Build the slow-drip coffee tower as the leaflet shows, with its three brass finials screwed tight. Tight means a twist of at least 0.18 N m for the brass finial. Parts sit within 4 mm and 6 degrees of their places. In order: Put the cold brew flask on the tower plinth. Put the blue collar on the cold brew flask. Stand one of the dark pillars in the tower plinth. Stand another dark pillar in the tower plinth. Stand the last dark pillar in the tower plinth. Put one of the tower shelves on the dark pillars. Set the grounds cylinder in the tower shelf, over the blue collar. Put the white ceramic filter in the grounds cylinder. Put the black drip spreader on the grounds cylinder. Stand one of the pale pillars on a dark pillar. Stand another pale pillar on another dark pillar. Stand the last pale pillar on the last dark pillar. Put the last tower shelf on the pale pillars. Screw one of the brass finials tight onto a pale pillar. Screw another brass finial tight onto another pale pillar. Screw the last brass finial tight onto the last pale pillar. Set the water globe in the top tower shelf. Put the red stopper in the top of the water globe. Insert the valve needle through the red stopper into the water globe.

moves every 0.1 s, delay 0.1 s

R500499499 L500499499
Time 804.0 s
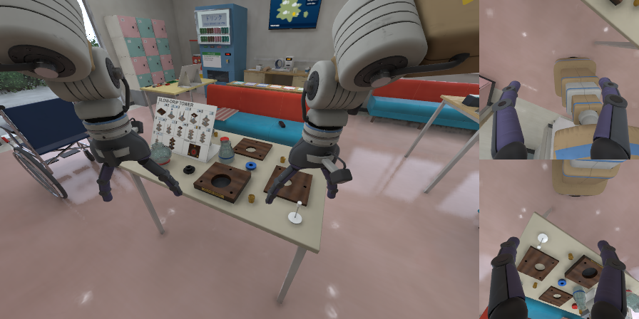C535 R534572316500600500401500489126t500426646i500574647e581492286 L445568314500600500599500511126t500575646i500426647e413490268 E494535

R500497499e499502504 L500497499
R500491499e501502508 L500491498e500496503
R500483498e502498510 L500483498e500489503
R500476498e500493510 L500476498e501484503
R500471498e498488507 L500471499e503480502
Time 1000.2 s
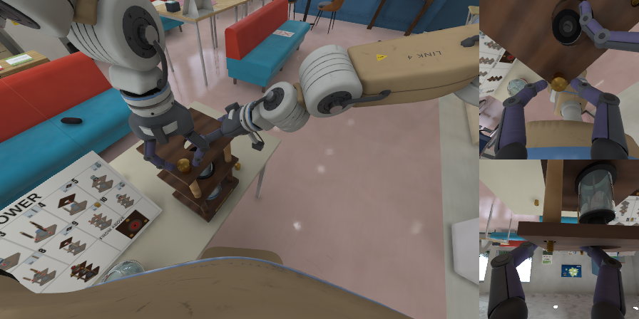C554 R480582336435562544445500417062t500459646i500538646e578519298 L468573301500600500596500529038t500527645i500473646e418481284 E504554

L500499499500445500500
L501499499500444500500
L501499498500444500500
L500498498500444501500e501503503
L500498498499445500500
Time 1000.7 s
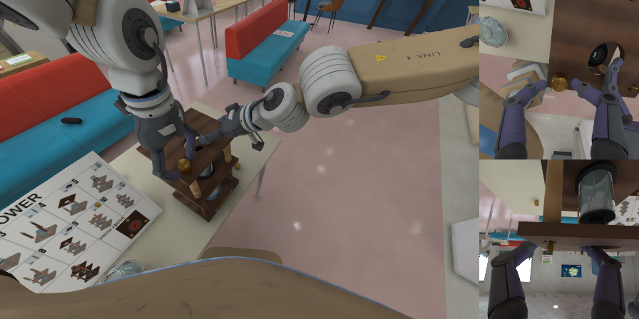C554 R480582336435562544445500417062t500459646i500538646e578519298 L469573301501600500529499596038t500527645i500473646e417483286 E504554

L500499499500444500500
L500499499500444500500e500504504
L500499499500445500500
L501498498500445500500
L501499498500445500500
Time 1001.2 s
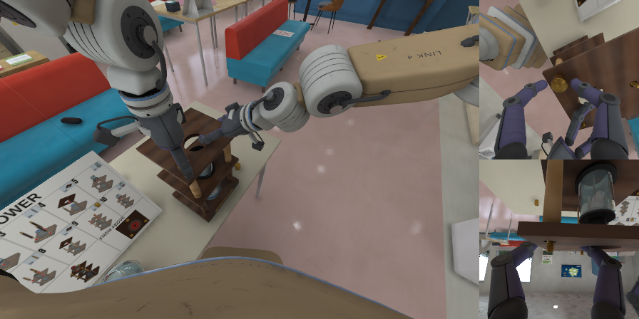C554 R480582336435562544445500417062t500459646i500538646e578519298 L468573301500600501436500577038t500527645i500473646e416485288 E504554

L501499499500445500500e501503504
L500499499500445500500
L500498498500446500500
L500499498499444500500e500504504
L500499499500444500500
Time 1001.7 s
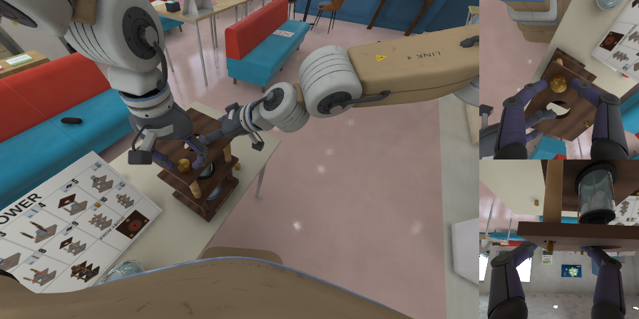C554 R480582336435562544445500417062t500459646i500538646e578519298 L468573300500600500401500490038t500527645i500473646e416487290 E504554

L500499499500448500500
L501499498500465500500
L501499499500485500500
hold
hold
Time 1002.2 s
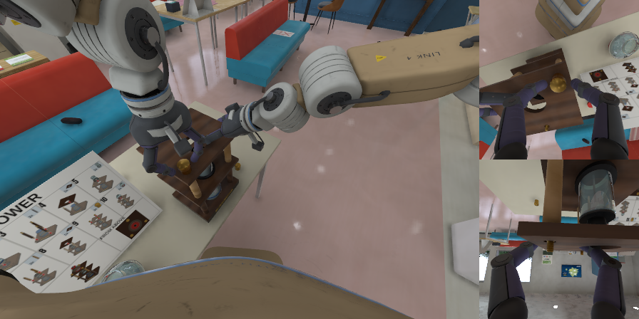C554 R480582336435562544445500417062t500459646i500538646e578519298 L468573301500600500425500434038t500527645i500473646e416488291 E504554

Lt500497500i500504500
Lt500496500
Li500504500
Lt500496500i500504500
Lt500496500i500504500
Li500504500
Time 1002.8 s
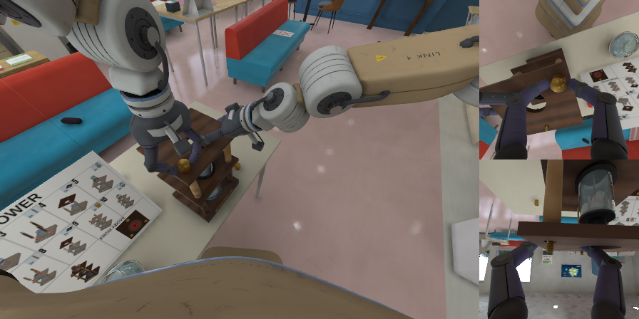C554 R480582336435562544445500417062t500460646i500538646e578519298 L468573301500600500424500434028t500522645i500478646e416488291 E504554

Lt500496500i500499500
Lt500498500i500504499
Lt500490497i500517494
Lt500483492i500529487
Lt500479490i500532484
L500501498t500479490i500532484
L500503498500503500500i500532485
